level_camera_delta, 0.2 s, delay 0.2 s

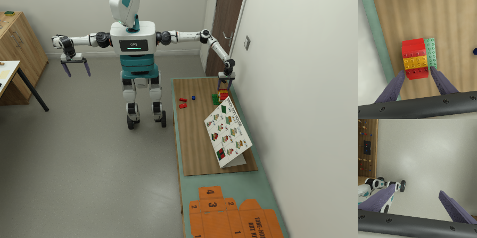R -691 1003 1192, 0 100 0, -100 0 -9, 128. L 417 1222 1313, 0 100 0, -100 0 -4, 75. Base. Camera 1336, 2 78 62, 100 -3 0

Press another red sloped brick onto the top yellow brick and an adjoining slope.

R500500500 L447463492500505500506
